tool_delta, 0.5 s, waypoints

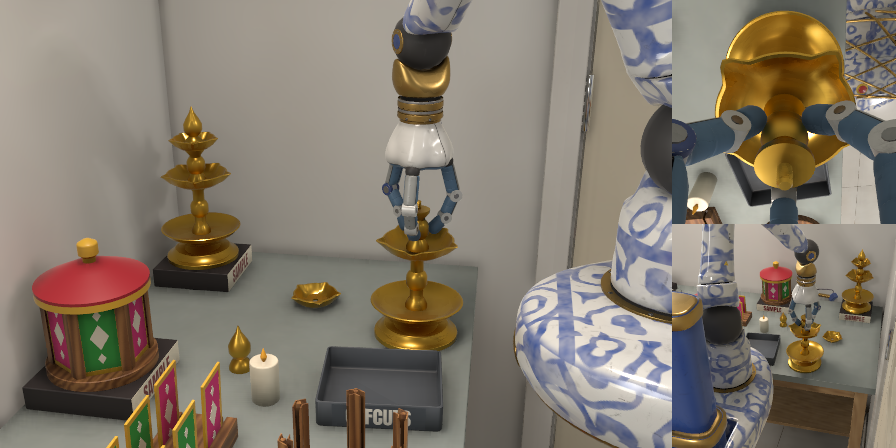R 107 386 994, 0 100 0, 66 0 -75, 27, tips 0 -21 146, 19 11 146, -19 11 146. Base. Camera 555, -1 36 93, 100 2 0

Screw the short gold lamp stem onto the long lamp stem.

R500500500500500408508t500496499i503502499m497502500 B500500500
